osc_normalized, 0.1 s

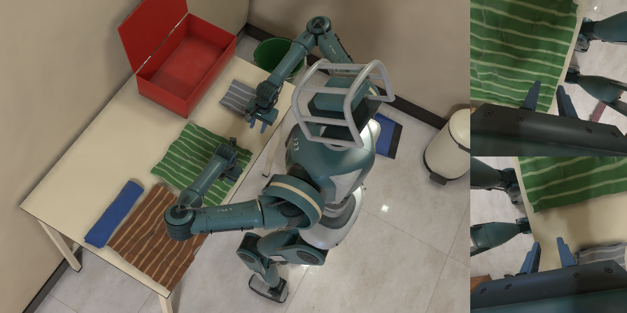R 316 -134 84, 0 11 -99, 100 2 0, 33. L 316 107 82, 1 -11 -99, -100 0 -1, 32. Base. Camera -17 848 1758, 18 -44 -88, -86 -50 7

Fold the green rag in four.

[0.000, 0.000, 0.000, 0.000, 0.000, 0.000, 0.41, 0.000, 0.000, 0.000, 0.000, 0.000, 0.000, 0.42, 0.000, 0.087, 0.001]
